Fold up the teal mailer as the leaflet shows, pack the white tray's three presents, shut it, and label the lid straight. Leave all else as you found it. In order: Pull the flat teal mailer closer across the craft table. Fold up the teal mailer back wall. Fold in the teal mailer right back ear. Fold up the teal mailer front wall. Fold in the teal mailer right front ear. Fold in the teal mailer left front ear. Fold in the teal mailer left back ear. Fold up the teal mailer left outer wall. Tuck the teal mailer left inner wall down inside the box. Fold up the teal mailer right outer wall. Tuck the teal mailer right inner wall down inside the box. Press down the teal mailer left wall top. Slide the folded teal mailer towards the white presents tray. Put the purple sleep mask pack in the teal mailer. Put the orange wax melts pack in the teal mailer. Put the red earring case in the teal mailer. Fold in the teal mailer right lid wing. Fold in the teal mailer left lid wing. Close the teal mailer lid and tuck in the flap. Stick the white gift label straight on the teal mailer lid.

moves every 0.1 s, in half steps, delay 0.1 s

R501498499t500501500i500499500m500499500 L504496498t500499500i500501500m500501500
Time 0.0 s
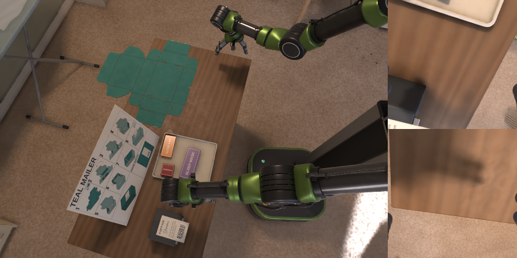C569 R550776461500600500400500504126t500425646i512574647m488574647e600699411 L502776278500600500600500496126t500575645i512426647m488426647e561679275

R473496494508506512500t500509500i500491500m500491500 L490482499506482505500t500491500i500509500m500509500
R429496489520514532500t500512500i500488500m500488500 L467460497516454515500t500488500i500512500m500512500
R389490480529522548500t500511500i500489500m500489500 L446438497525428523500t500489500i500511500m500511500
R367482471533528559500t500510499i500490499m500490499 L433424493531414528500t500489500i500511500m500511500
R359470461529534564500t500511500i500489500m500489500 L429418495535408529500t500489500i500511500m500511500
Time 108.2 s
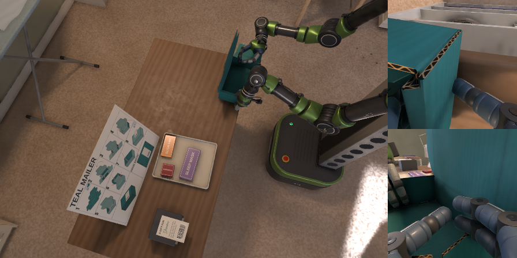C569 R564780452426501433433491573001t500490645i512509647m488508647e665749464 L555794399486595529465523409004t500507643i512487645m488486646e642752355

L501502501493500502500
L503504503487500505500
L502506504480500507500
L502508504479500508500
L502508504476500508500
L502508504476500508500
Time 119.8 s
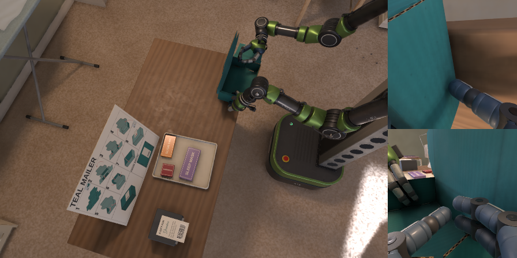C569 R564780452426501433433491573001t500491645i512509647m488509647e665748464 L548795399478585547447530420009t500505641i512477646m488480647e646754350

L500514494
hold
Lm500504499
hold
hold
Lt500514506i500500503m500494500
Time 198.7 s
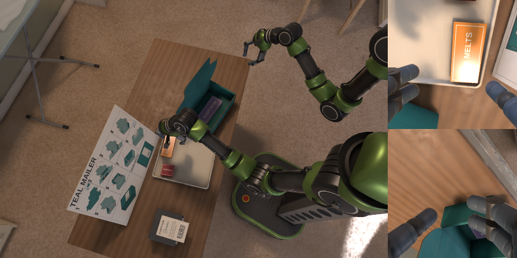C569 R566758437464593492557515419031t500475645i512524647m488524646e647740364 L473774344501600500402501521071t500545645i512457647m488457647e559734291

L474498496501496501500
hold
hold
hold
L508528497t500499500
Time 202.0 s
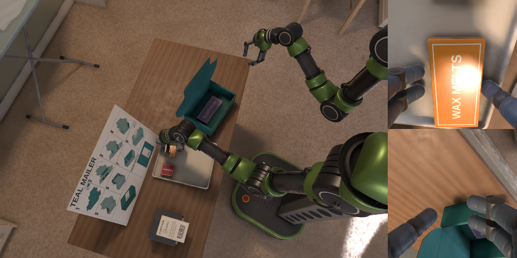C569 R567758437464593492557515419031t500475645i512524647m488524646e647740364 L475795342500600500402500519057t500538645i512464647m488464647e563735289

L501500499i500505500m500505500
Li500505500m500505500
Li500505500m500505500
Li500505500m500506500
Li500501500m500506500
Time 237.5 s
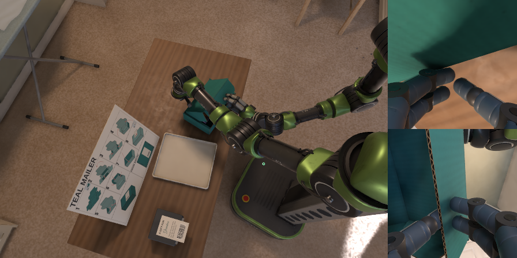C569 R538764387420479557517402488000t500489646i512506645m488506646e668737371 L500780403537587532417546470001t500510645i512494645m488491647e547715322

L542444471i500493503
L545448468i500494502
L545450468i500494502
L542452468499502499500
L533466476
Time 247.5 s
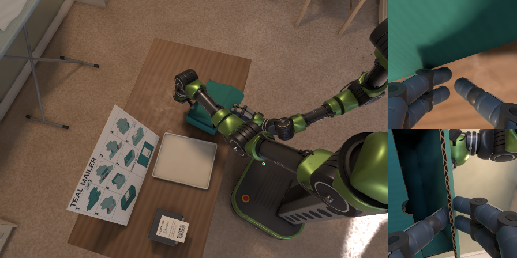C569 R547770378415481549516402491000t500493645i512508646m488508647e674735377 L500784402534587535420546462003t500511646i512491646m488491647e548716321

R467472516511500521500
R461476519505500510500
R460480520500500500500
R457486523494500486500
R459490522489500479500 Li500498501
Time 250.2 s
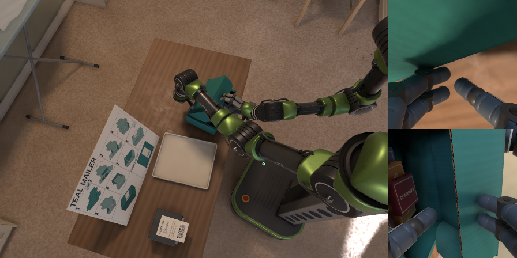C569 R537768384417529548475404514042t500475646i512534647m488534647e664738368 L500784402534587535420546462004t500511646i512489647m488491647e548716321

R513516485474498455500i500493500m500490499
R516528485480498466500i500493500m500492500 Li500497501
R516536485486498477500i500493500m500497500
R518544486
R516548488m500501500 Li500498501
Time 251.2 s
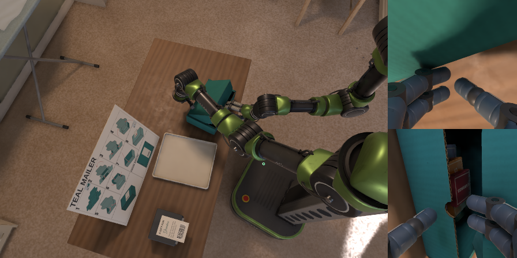C569 R543781380428557541451418528031t500475646i512524646m488523647e661739367 L500784402534587535420546462004t500511646i512490647m488491647e548716321

R501502499i500504501
Ri500504500
Ri500504500
Ri500504500 Li500499500
R497496500
R496494502i500504501 L503500497
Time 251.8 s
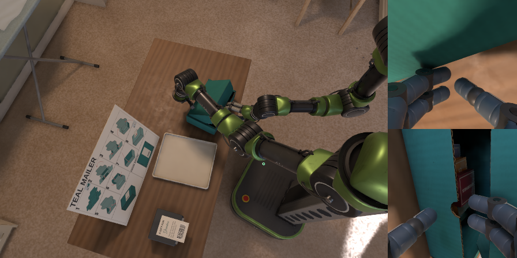C569 R543782380428557540450418528033t500475646i512526646m488523647e660739367 L500784402534587535420546462003t500511646i512490647m488491647e548716321

R494494503i500504501 L504490498i500499500
R494494503i500504501 L506478500500498500500i500499500
Ri500504501 L511468497i500499500
L519462491i500499501
R499498499i500504500 L528462485i500499501
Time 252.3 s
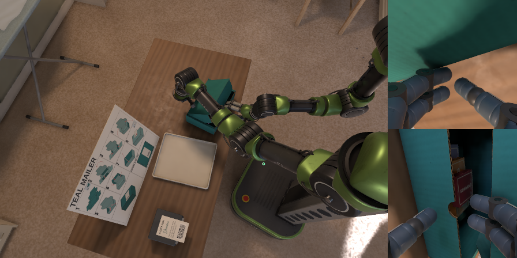C569 R542781381428557540450418528033t500475646i512527647m488523647e660739367 L501780401533587535420546461003t500511646i512491646m488491647e549718320

L533464481
L536470481
L534474480
L529484483
L525494485i500497501
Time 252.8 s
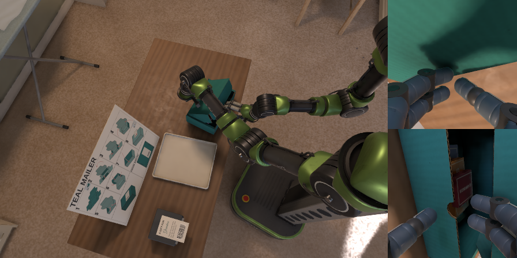C569 R542781381428557540450418528034t500475646i512528646m488523647e659739367 L506774398533587536420546461002t500511646i512493646m488491647e554722316

Ri500503501 L521504489
Ri500503501 L517508491i500495502
L515512492
L514514491
L512516492i500493503
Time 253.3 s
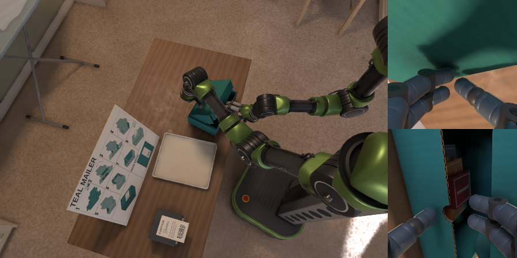C569 R542781381429557540450418528033t500475646i512526646m488523647e659739367 L509774397533587536420546461002t500511646i512493645m488491647e556724315

hold
hold
R503494500495500487500i500506501 Li500493504
R508490500487498475500i500507501 Li500492504
R510486498481498467500
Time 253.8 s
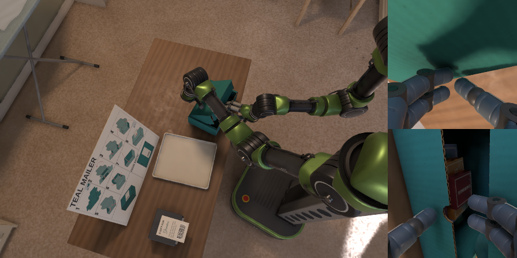C569 R542781381431561539446421530032t500475646i512525646m488523647e658739367 L509774397533587536420546461002t500511646i512492645m488491647e556724314

R510486495480498463500 L510514495i500492504
R510490495480500466500i500508502 L510514495
R508494494483500471500 L511512494i500492505
R507500495489500479500 L514512494
R506504497i500507501 L515512492i500491505
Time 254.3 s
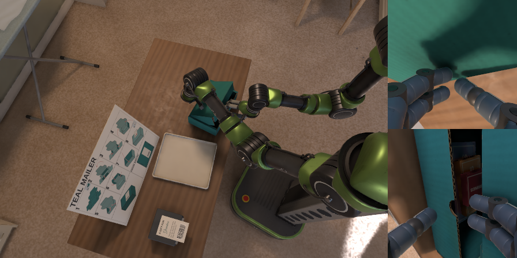C569 R545780379446578530431438538033t500475646i512527647m488524647e648740366 L509775396534587536420547461004t500511646i512490647m488491647e556724314

R504504498 L514512494i500493503
R501504499 L514514494
Li500494502
R500502500i500506500
Li500495502
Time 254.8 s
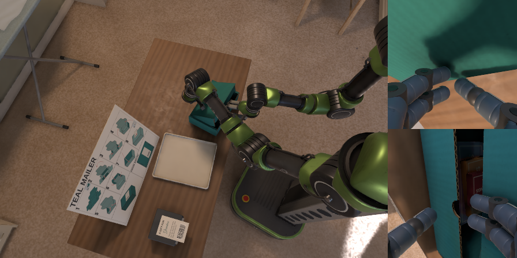C569 R545781379447580529430440538033t500475646i512527647m488524647e648740366 L510775396533587536420546461004t500511646i512489647m488491647e557725313

hold
hold
L511514494
R500500500 L511516494499502499500i500495502
R500502500 L514520494499504499500i500496502
L514522494
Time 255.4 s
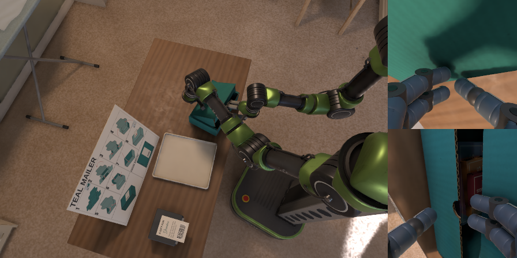C569 R545782379447580529430440538033t500475646i512527647m488524647e648740366 L511775396534587536420547462004t500511646i512490647m488491647e557725313

R500502500 L514524494497504500500
R500502500 L514524494497504500500
L514524494
Li500496503
hold
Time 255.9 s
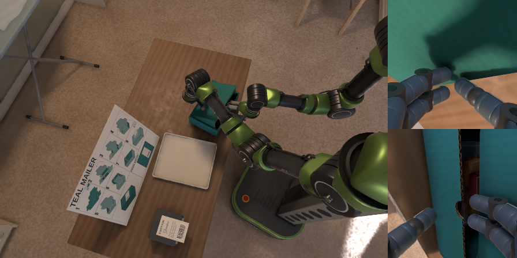C569 R546782379448580529430440538033t500475646i512526647m488524647e648740366 L511776396534587535420547463003t500511646i512490646m488491647e557725313

hold
R501498499
R504496496
R508496494
R508494494 L511520494i500496504
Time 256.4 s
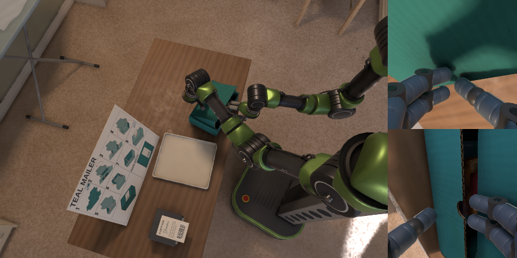C569 R546782379448580529430440538033t500475646i512526647m488524647e649740366 L511776396534587535420547463003t500511646i512490646m488491647e557725313

R508496494i500508501
R508496494
R511496494
R512496492
R517494491
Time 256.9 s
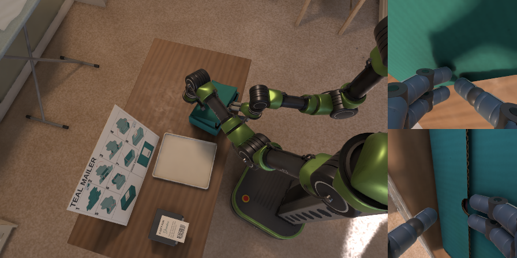C569 R548782377447580529430440538033t500475646i512527647m488524647e651740366 L511776396534587535420547463003t500510645i512491647m488491647e557725313

R521492486
R529488483 Li500496502
R533486481i500502500
R528490485i500495499 Lt500504502i500499500
Ri500491499
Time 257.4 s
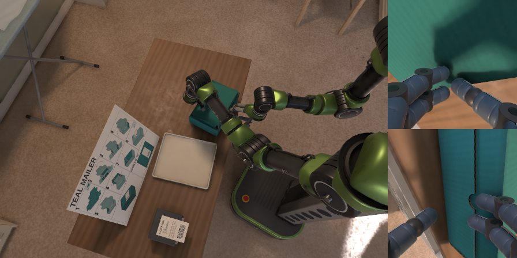C569 R553780375447580529430440538036t500475646i512532647m488524647e655739366 L512777395534587535419546463001t500508644i512488649m488491647e557725313

Lt500505502i500500499
Li500501499
Lt500506503i500502499
Lt500507503i500503499
Ri500499500
Lt500508504i500502499
R503500500 Lt500509504
hold
R501500501 Lt500510504
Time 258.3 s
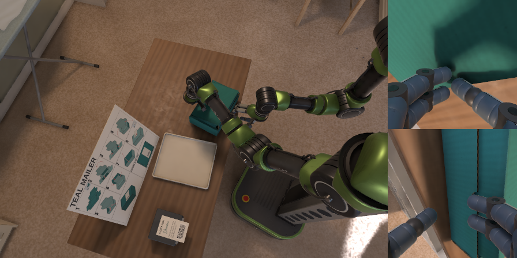C569 R554780374448580529430440538032t500475646i512524647m488524647e656739366 L512777395534587535419546463000t500508644i512491647m488491647e558725313

hold
Lt500511504
hold
Lt500512504
hold
R499488501503502506500t500505500i500495500m500495500 Lt500513504
R494470503508504515500
R490452505512504522500t500505500i500495500m500495500
R488442508515504528500t500505500i500495500m500495500 Lt500513505
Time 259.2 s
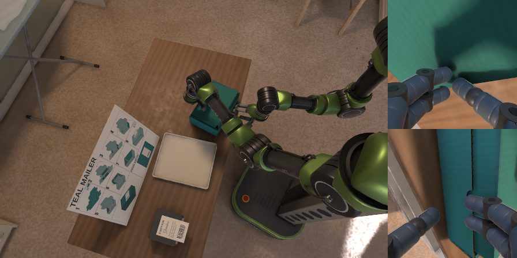C569 R553777375444576532434435537023t500479646i512520647m488519647e658739367 L512777396534587535419546463001t500509645i512491647m488491647e558725313

R481440512514504526500t500505500i500495500m500495500 Lt500514505
R473444518t500505500i500495500m500495500
R462458525t500505500i500495500m500495500
R450474528t500505500i500495500m500495500
R445490531t500501500i500499500m500499500 Lt500514505
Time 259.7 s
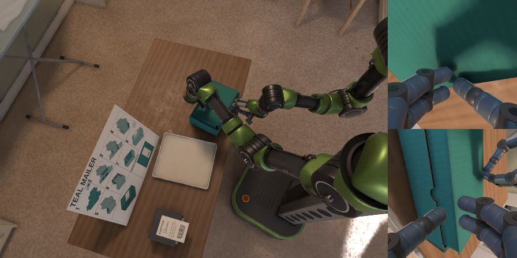C569 R547767379436567538442426534008t500487646i512513647m488512647e656739367 L512777396534587535419546463001t500509645i512491647m488491647e557725313

R441500533t500505498i500496499m500496499
R450510528t500502500i500497500m500498500 Lt500515505
R467522519t500505499i500496499m500496499
R485532511t500508496i500493497m500493497 L504508498
R494538503t500499500i500500501m500500501 L501500499t500516505
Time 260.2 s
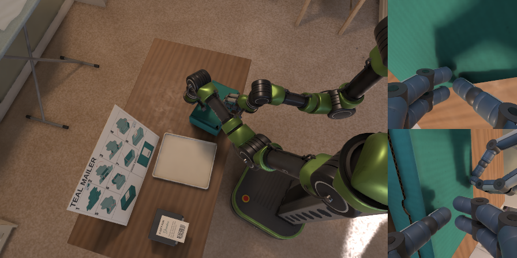C569 R539769384436567538442426534000t500493644i512508645m488507646e648740366 L512777396534587535419546463001t500509645i512491647m488491647e558725313

R500540500i500502501m500502501 L493482493
R503538497 L478460485t500515504
R503536497t500497502 L460440461503490500500
R503532497 L444428428511470499500t500500499
R503526497t500497502 L440430391517450499500t500490497
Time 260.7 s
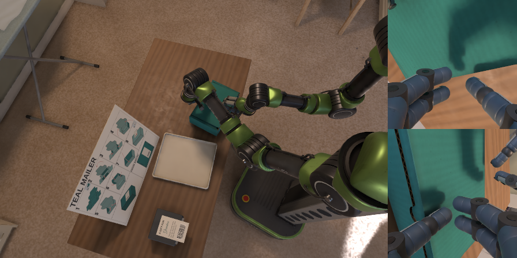C569 R539776384436567538442426534001t500491645i512509646m488509647e650740366 L507769391533587537421547460016t500523649i512491647m488491647e556726311

R503518497 L438440366521438498500t500488496
R503512497 L443456351522432496500t500490497
Rt500496502 L447472344522432496500
R501502499 L451486340522430496500
R501498499 L455494338521430498500
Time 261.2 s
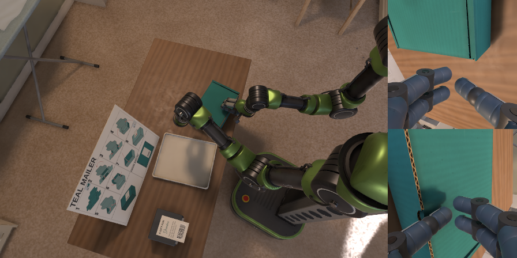C569 R539779384436567538442426534001t500491645i512509646m488509647e650740366 L495761364513579560445556438003t500511646i512491647m488491647e562734292

R503496500t500495501 L458500338521430498500
L461504338521432498500
L463506339522432496500
L465506339522432496500
L475506337521430498500
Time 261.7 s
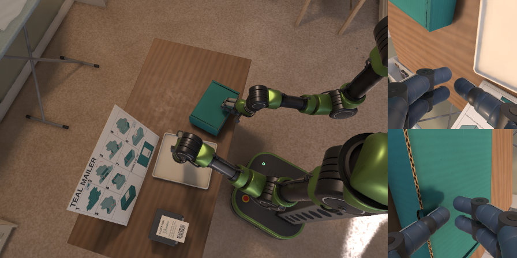C569 R539778384436567538442426534003t500489646i512509646m488509647e650740366 L486761333484569571478567429003t500510646i512491647m488491647e575739277

L488506338521430498500
L506506338521430498500
L526506340521430498500
Rt500498501 L545504344521430498500
L562504348521430498500
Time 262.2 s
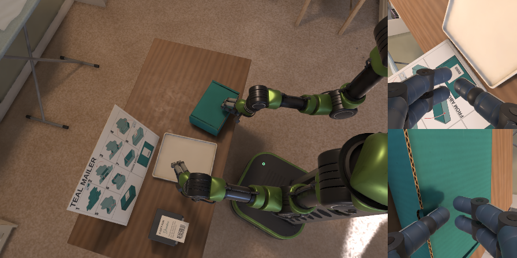C569 R539778384436567538442426534003t500489646i512509646m488509647e650740366 L485762302453560565512577438003t500510646i512491647m488491647e592740272

L574504351521430498500
L579504356521430498500
Rt500499501 L574504370520436496500
L552504410514454499500
Rt500499500 L530502452
